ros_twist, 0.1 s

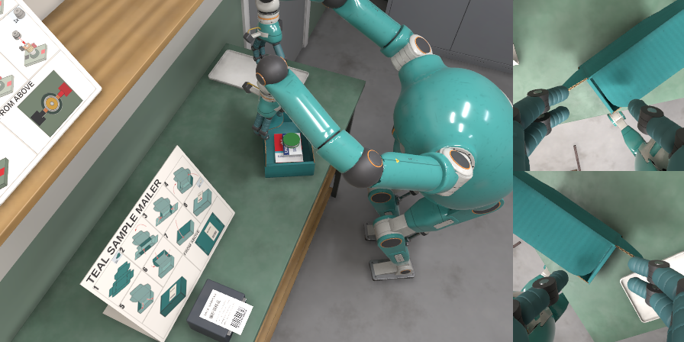R 561 -124 264, -2 20 -98, 61 -77 -17, 60, tips 0 -40 145, 12 37 146, -12 38 146. L 562 102 265, 0 -20 -98, -58 -80 16, 60, tips 0 39 146, 12 -38 147, -12 -38 146. Base. Camera 575 908 1199, 3 -57 -82, -100 1 -4

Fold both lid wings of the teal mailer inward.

right_twist: {linear: {x: 0.072, y: -0.025, z: -0.041}, angular: {x: -0.03, y: 0.10, z: 0.03}}
right_gripper: {position: 0.060}
right_thumb: {thumb_x: 0.000, thumb_y: 0.000, thumb_z: 0.000}
right_index: {index_x: 0.000, index_y: 0.000, index_z: 0.000}
right_middle: {middle_x: 0.000, middle_y: 0.000, middle_z: 0.000}
left_twist: {linear: {x: 0.059, y: 0.002, z: -0.047}, angular: {x: 0.05, y: 0.11, z: 0.00}}
left_gripper: {position: 0.059}
left_thumb: {thumb_x: 0.000, thumb_y: 0.000, thumb_z: 0.000}
left_index: {index_x: 0.000, index_y: 0.000, index_z: 0.000}
left_middle: {middle_x: 0.000, middle_y: 0.000, middle_z: 0.000}
cmd_vel: {linear: {x: 0.000, y: 0.000}, angular: {z: 0.00}}
